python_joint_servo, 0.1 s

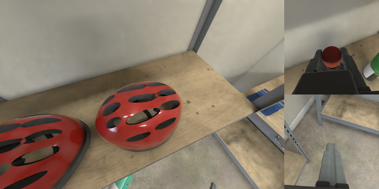R joints 52 -26 89 1 -13 -1, 174 -418 105, 48 -60 -64, -78 -62 0, 0. L joints -29 16 81 -35 -52 44, 507 40 258, 82 6 -57, 7 -100 0, 39. Torso joints 353. Base. Camera 271 2 913, 55 1 -83, 2 -100 0
right.servo_j([0.902, -0.451, 1.550, 0.009, -0.222, -0.013])
right.gripper.move(0.000)
left.servo_j([-0.512, 0.283, 1.407, -0.604, -0.912, 0.765])
left.gripper.move(0.039)
torso.move(0.353)
base.move(0.000, 0.000, 0.000)

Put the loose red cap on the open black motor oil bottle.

right.servo_j([0.903, -0.451, 1.551, 0.013, -0.222, -0.018])
left.servo_j([-0.524, 0.264, 1.386, -0.670, -0.868, 0.837])
left.gripper.move(0.000)
